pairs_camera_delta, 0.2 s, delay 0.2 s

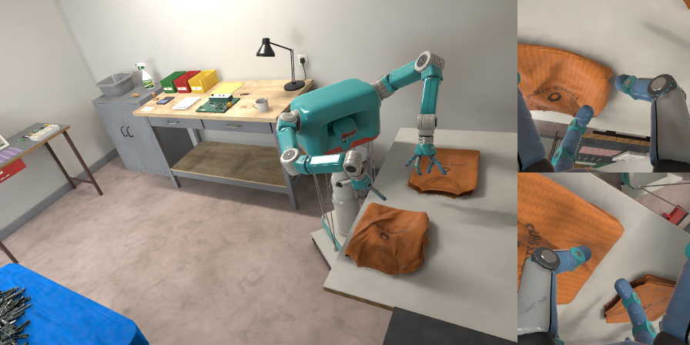R 459 87 1603, 42 60 68, 60 -75 28, 37, tips 0 -25 124, 96 0 108, 0 25 123, -93 0 111. L 714 -3 1605, 6 97 24, 89 -16 43, 35, tips 0 24 123, 96 0 108, 0 -24 123, -96 0 108. Base. Camera 2000, -23 -81 -54

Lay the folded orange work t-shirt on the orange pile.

R: position x=+8 y=+3 z=+10 rotation rx=-3.2 ry=-1.8 rz=+1.0 grip=+8 thumb thumb_x=+0 thumb_y=-4 thumb_z=+0 index index_x=+0 index_y=+0 index_z=+0 middle middle_x=+0 middle_y=+4 middle_z=+0 ring ring_x=-3 ring_y=+0 ring_z=-3 | L: position x=-1 y=+16 z=-2 rotation rx=+0.4 ry=-1.2 rz=-0.6 grip=+8 thumb thumb_x=+0 thumb_y=+5 thumb_z=+1 index index_x=+0 index_y=+0 index_z=+0 middle middle_x=+0 middle_y=-4 middle_z=+0 ring ring_x=+0 ring_y=+0 ring_z=+0 | base forward=+0 left=+0 turn_left=+0.0
